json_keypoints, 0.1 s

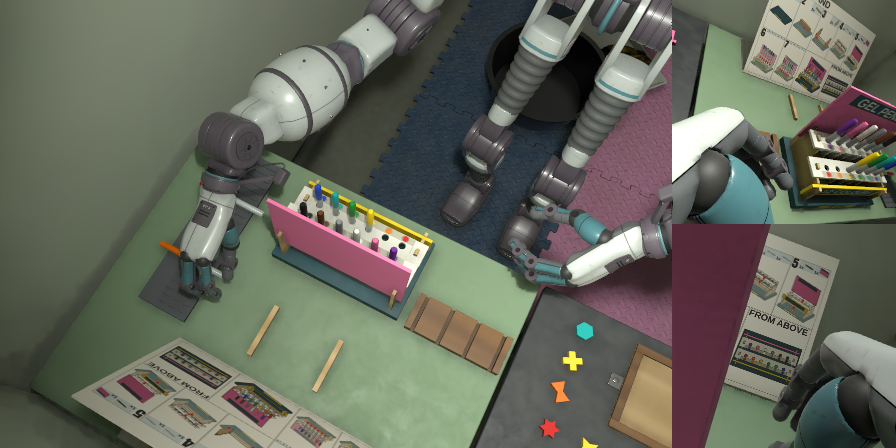R 780 -317 57, 32 26 -91, 94 2 34, 22, tips 21 37 153, 30 79 155, 6 79 154. L 442 86 163, -12 -88 -47, -95 -3 31, 40, tips 21 -28 153, 30 -88 155, 6 -88 154. Camera 927 46 1147, -30 -22 -93, -57 82 -1
{"right": {"points": [740.9, -348.4, 166.1, 760.1, -317.2, 49.9, 799.3, -316.4, 64.1], "thumb": [21.3, 36.9, 153.3], "index": [30.0, 79.0, 155.1], "middle": [5.5, 79.1, 154.4]}, "left": {"points": [456.5, 191.5, 219.4, 413.0, 85.4, 172.8, 470.0, 87.3, 154.0], "thumb": [21.5, -27.8, 153.1], "index": [30.0, -88.2, 154.8], "middle": [5.7, -88.2, 154.5]}}

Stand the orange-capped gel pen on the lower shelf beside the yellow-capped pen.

{"right": {"points": [741.5, -346.4, 155.0, 760.4, -315.2, 38.7, 800.0, -314.5, 53.0], "thumb": [21.3, 36.5, 153.3], "index": [30.0, 79.4, 155.1]}, "left": {"points": [456.5, 191.4, 219.3, 412.9, 85.4, 172.7, 470.0, 87.3, 153.8], "thumb": [21.1, -27.1, 153.1], "index": [29.9, -87.7, 154.8], "middle": [5.7, -87.8, 154.4]}}
